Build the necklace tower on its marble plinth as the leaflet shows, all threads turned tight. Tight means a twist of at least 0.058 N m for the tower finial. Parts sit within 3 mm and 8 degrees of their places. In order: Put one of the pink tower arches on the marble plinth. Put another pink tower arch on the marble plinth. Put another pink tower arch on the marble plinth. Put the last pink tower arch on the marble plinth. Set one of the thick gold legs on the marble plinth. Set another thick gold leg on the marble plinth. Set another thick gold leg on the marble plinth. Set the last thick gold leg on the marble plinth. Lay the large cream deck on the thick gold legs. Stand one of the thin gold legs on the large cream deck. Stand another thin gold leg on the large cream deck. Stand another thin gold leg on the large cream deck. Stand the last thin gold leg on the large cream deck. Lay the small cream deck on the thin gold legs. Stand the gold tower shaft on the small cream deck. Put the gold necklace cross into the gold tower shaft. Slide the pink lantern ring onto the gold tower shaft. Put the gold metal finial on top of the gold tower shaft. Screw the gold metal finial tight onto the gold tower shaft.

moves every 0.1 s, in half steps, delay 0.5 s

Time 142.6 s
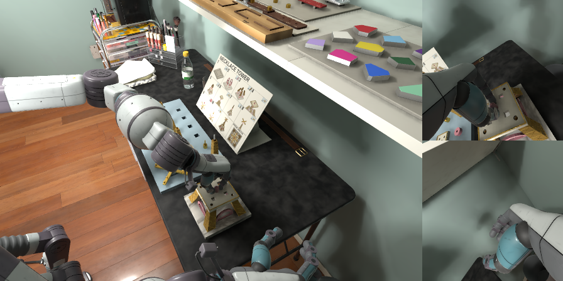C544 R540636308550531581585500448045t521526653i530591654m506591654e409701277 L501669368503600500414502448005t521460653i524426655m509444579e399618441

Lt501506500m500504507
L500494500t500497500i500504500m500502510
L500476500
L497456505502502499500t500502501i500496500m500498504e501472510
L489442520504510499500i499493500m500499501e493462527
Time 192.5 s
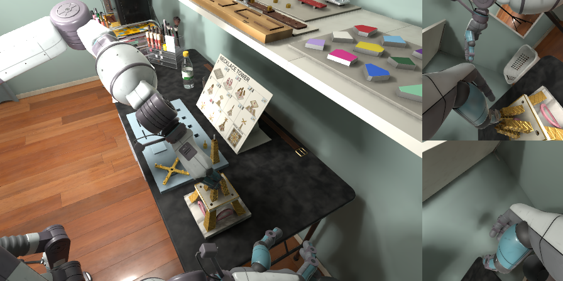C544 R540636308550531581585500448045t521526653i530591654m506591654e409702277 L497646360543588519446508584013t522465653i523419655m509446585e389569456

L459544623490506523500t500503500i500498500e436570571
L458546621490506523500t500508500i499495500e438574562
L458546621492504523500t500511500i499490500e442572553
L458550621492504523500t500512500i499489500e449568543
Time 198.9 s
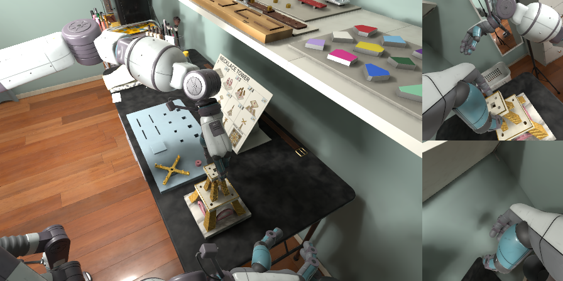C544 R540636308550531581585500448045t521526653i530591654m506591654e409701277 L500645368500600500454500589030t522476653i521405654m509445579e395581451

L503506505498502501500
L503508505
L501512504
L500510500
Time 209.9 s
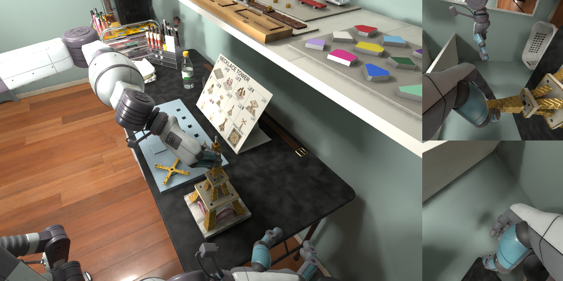C544 R540636308550531581585500448045t521526653i530591654m506591654e409701277 L499630367570562534450509586006t522462653i525426655m509445579e384591466

L500510500
L501508502
L501510502
L500508500t503484495i502515495
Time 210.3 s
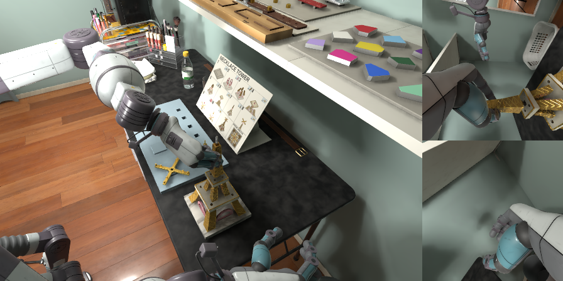C544 R540636308550531581585500448045t521526653i530591654m506591654e409701277 L499631367571562534450510586006t522462653i525426655m509445579e384592466

L498510499
L499510498
L500510500
hold
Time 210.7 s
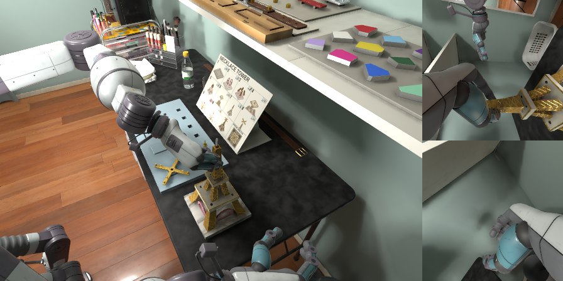C544 R540636308550531581585500448045t521526653i530591654m506591654e409701277 L500633367571562533450510586006t522462653i525426655m509445579e384594466

hold
hold
Lt501492498i500508498
Lt501500500i500501500
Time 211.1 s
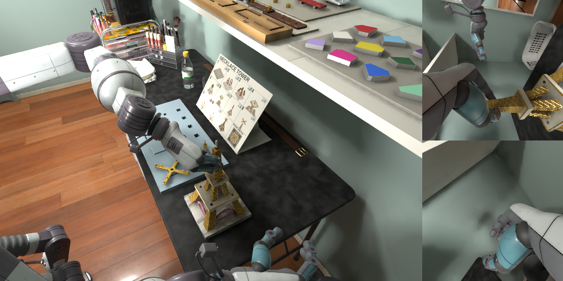C544 R540636308550531581585500448045t521526653i530591654m506591654e409701277 L499635367571562534450510586006t522461653i525426655m509445579e384596466

Lt500501500i501500500
Li501500500
Lt500501500i500499500
Lt501501500
Lt501505500i499495499m500500501
Lt500509500i498489499m500501507
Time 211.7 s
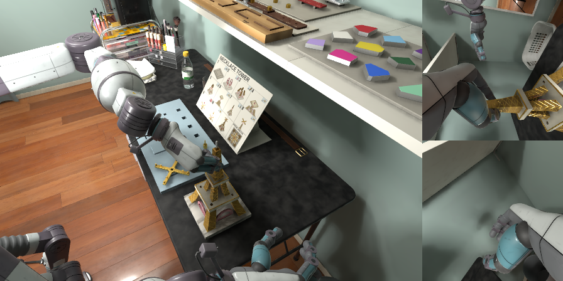C544 R540636308550531581585500448045t521526653i530591654m506591654e409701277 L499635367571562534450510586009t522463653i525424656m509445579e384596466

Lt499506500i498491499m500500507
Lt499502500i499496500m500500507
Lm500500507
Lt500499500m500500506
L498498499m500500504
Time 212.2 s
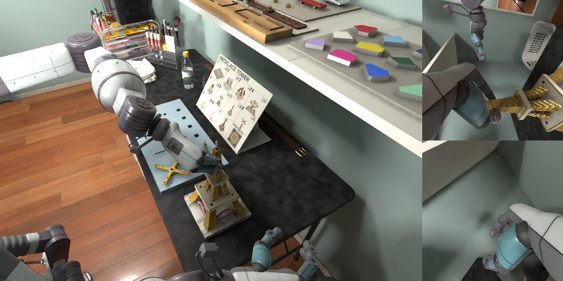C544 R540636308550531581585500448045t521526653i530591654m506591654e409701277 L499635367571562534450510586016t522468653i524419655m509445581e384596466

L493494498
L488490495
L481484491m500500501
L478482489e495484505
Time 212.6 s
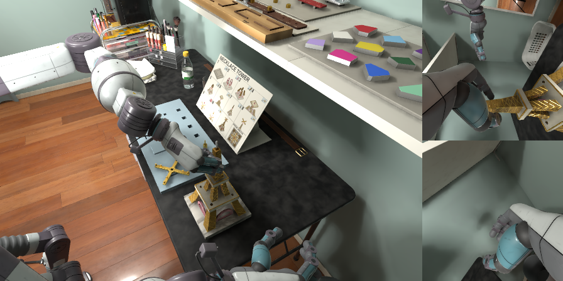C544 R540636308550531581585500448045t521526653i530591654m506591654e409701277 L499635367571562534450510586020t521470653i523414655m509446591e384596466

L478480489e495482505
L483474492t500497500i500503500e500478500
L490464494t500496500i500505500e500472500
L490458501499498502500i500504500m500500499
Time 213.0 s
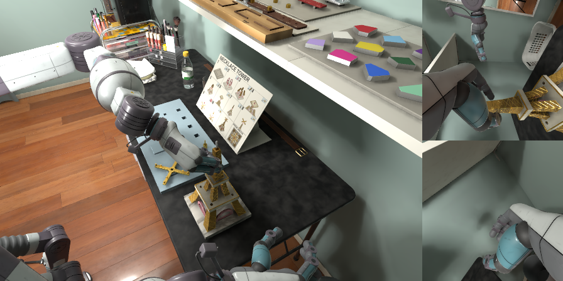C544 R540636308550531581585500448045t521526653i530591654m506591654e409701277 L498634366571562533450510586020t521470653i523414655m509446592e383596466

L481466507496494507500t500501500i500501500m499500500
L460490515491486513500t500498500i501503500
L440520524487480520500t500496500i501505500m500500501
L424548533484474525500e472522528
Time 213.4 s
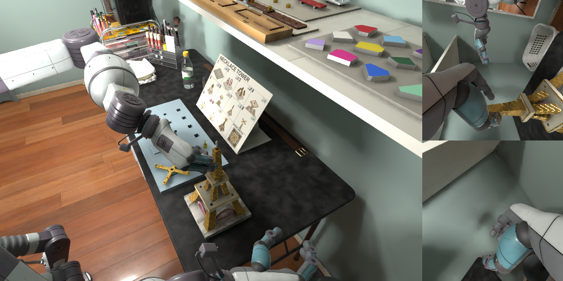C544 R540636308550531581585500448045t521526653i530591654m506591654e409701277 L494628364571562534450510586016t522468653i523417655m509446593e383591467

L415566539480470526500t500496500i500505500e467532532
L414576544476468527500t500502500i499496500
L421582552474468528500
L435582565472468528500
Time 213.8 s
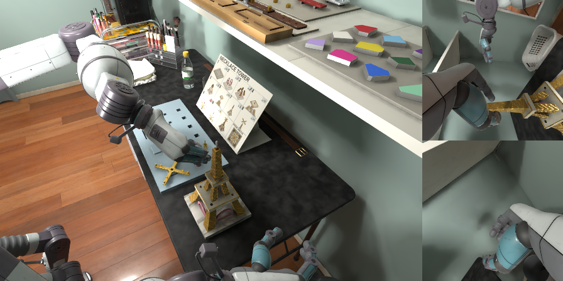C544 R540636308550531581585500448045t521526653i530591654m506591654e409701277 L488625366565568535444511582013t522466653i523420655m508446593e382588468

L448584576472466526500e433560543
L463584587469466525500i500499500e425558543
L476584596468468521500e414560544
L488586603468468519500e413562540
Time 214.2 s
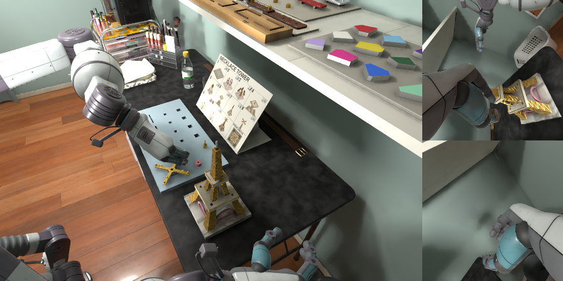C544 R540636308550531581585500448045t521526653i530591654m506591654e409702277 L469641376541585534425510566011t522464653i523420655m509446593e372598477

L496584609467468517500e414556534
L500582601471472514500e422552525
L501582589473476509500e434550516
L501574564481482505500e451544509
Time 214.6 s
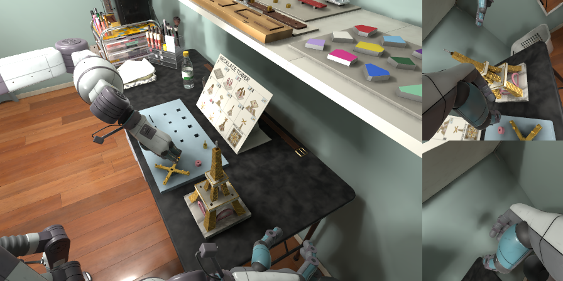C544 R540636308549531581585500448045t521526653i530591654m506591654e409701277 L460658392519596521411508545013t522465653i523419655m509446593e357610486

L500560539488488503500e469534502
L500538516
hold
L500504500500500500500
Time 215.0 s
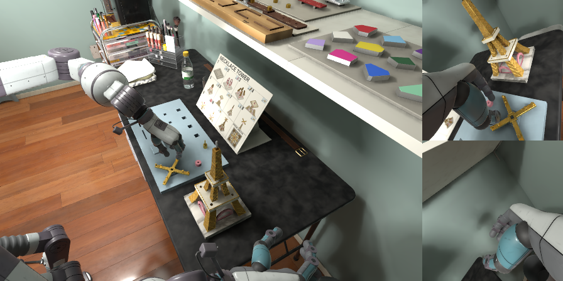C544 R540636308549531581585500448045t521526653i530591654m506591654e409701277 L459673410507600505404506527013t522465653i523418655m509446593e344619490

hold
hold
L501514502
L502528501t500499500i500502500
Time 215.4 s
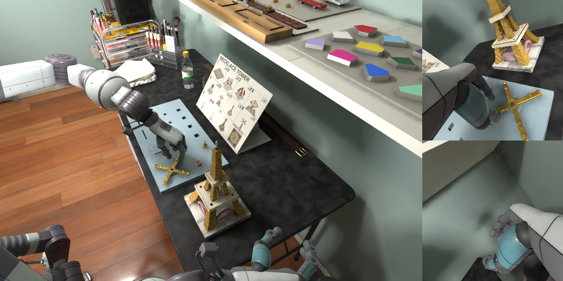C544 R540636308550531581585500448045t521526653i530591654m506591654e409701277 L459684416505600498402505520013t522465653i523418655m509446593e337626491

L502538501i500501500
L502534499499500498500t500495499i501506499m500500498
L500522500t499500500i500501500m500500499
hold
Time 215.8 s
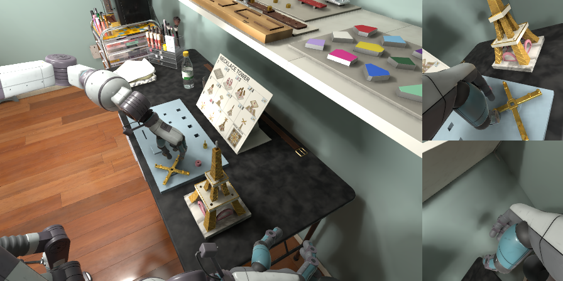C544 R540636308550531581585500448045t521526653i530591654m506591654e409701277 L459684417505600498402505520013t522465653i523418655m509446593e337626491

L500500500t501493498i501507498m500500499
Lt501487497i502513496m500500496
Lt502482495i503517494
Lt502484495i503515495m500500496
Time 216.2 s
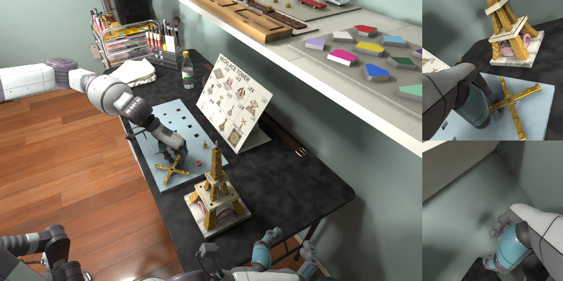C544 R540636308550531581585500448045t521526653i530591654m506591654e409701277 L459691417505600498402506520008t522463653i524422654m509446592e336631490

L500500500m500500496
Lt502484495i502515495m500500496
Li502516494m500500496
Lt502483495i502517494m500500496
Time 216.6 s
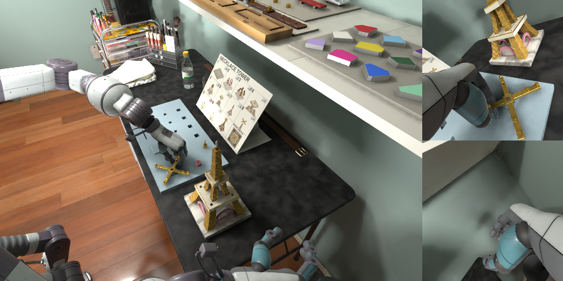C544 R540636308550531581585500448045t521526653i530591654m506591654e409701277 L459691417506600498402506520000t522457651i525429653m509446590e336631490

Lt502482494m500500496
hold
Li503518493m500499497
L500490500
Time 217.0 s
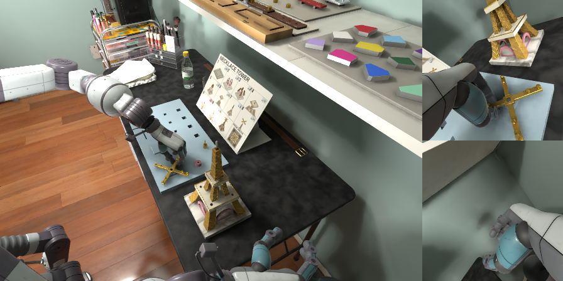C544 R540636308550531581585500448045t521526653i530591654m506591654e409701277 L459691417506600498402506520000t522456651i525429653m509445585e336631490

L501472498e505482505
L505444488500494500500e518472504
L511418470500488500500e534466497
L518398452500480500500e557464487
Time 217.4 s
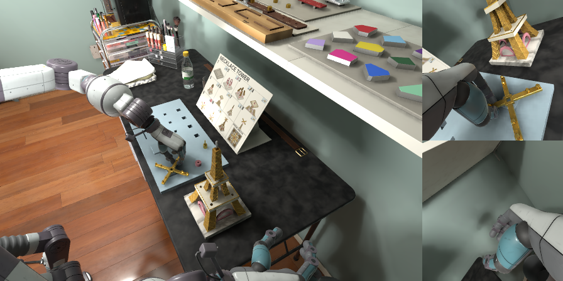C544 R540636308550531581585500448045t521526653i530591654m506591654e409701277 L459691417506600498402506520000t521456652i525429653m509445580e336631490

L523390438501476502500t504482494e573462478
L525390433502472501500e585458471
L529388430502472501500e592452465
L533390431500472500500e596446457
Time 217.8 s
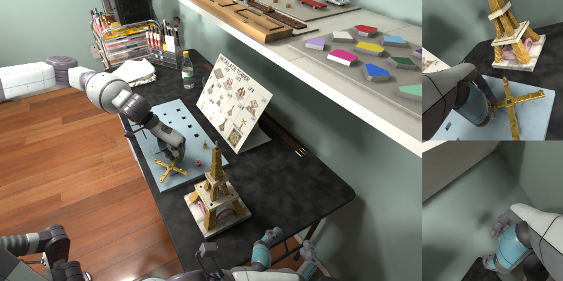C544 R540636309550531581585500448045t521526653i530591654m506591654e409701277 L460684415506600498402506517000t521456652i526430654m509444578e337628491

L539388436500470500500e597442451
L542388441500470500500e596434443
L547386446502470501500e595428437
L555388452502470501500e591424432
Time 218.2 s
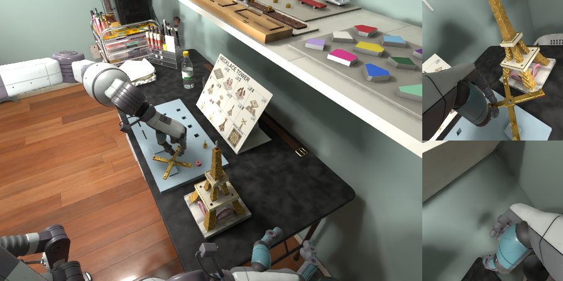C544 R540636308550531581585500448045t521526653i530591654m506591654e409701277 L465659402506600499400506498000t521456652i526430654m509444578e355618485

L561388457500470500500t505482494e584422428
L566390461500470500500e575422426
L567392465502472499500e571422419
L564412470502474499500e558420424
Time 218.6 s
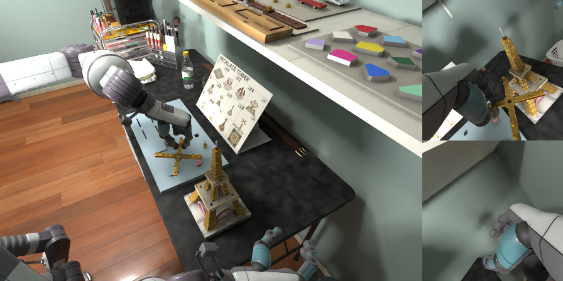C544 R540636308550531581585500448045t521526653i530591654m506591654e409701277 L472639391506600499402505480000t521456652i526430654m509444578e369609478

L559436474501476498500e539412438
L545472482499480498500e525430454
Re502500499 L526506489499488498500e510450475
L512526497e501474496
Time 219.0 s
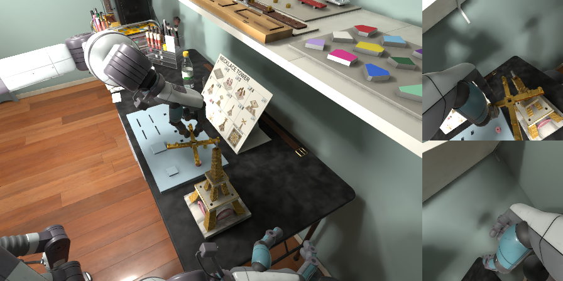C544 R540636308550531581585500448045t521526653i530591654m506591654e409701277 L484617382505600500409504460000t522456652i526430654m509444578e386594463

L504516501
hold
hold
hold
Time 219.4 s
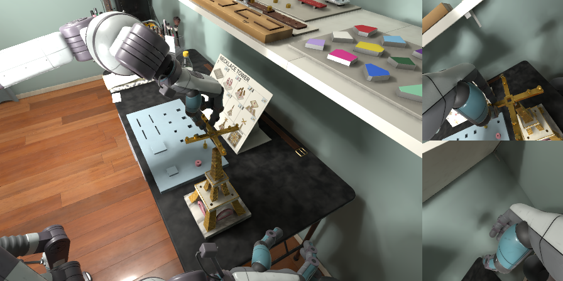C544 R540636308550531581585500448045t521526653i530591654m506591654e409701277 L495608377504600501416504446000t523456652i526430654m509444578e396576449

L500500500499498498500
L501504502495490491500
L499506504492484486500
L499510504495488489500
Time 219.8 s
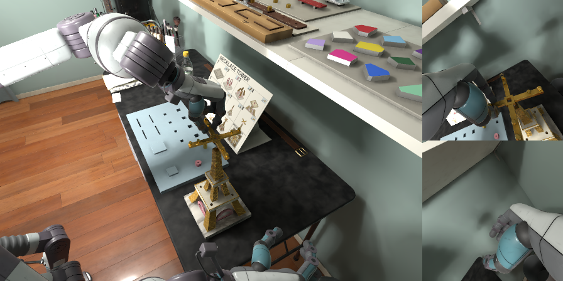C544 R540636308550531581585500448045t521526653i530591654m506591654e409701277 L495610377505600501416505446000t523456652i526430654m509444578e395574449

L499512502
L500512500
L500512500
L500512500
